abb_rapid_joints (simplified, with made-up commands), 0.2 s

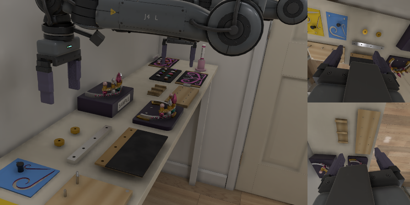R joints -25 -4 8 116 -28 -91 94, 279 -247 967, 0 0 -100, -97 -26 0, 94. L joints -1 0 4 99 -2 -98 -2, 426 269 991, 0 0 -100, 0 -100 0, 94. Torso joints 678. Base. Camera 29 817 1247, 27 -88 -38, -94 -33 8
T_ROB_R: MoveAbsJ [-24.9,-4.3,8.3,116.2,-28.1,-91.1,94.0], v10, fine, tool0;
T_ROB_R: g_MoveTo 93.7;
T_ROB_L: MoveAbsJ [-1.0,-0.4,4.0,99.0,-2.1,-98.0,-2.0], v10, fine, tool0;
T_ROB_L: g_MoveTo 94.0;
Set_torso [677.5];
Set_base [0.0,0.0,0.0];

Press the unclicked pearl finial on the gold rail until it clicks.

Stop;
